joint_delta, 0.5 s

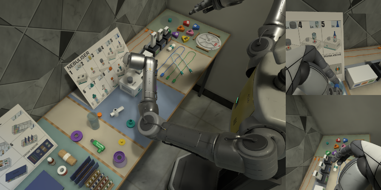R joints 54 119 -24 136 -95 93 -13, 420 -427 1306, 76 6 -65, -19 -93 -31, 86, tips 10 0 134, 26 101 136, 6 104 135, -11 43 72. L joints 63 2 -58 72 43 -54 75, 662 -280 997, -25 -56 -79, -96 25 12, 5, tips 15 -29 135, 18 -53 135, 7 -49 68, -11 -47 60. Torso joints 802. Base. Camera 331 572 1915, 19 -56 -81, -94 -35 2

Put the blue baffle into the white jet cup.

R787242319489494732558489t501504500i500497499m501494500r500500499 L499502501507498497502515t499508499i497478502m500502507r500501505 B500500500
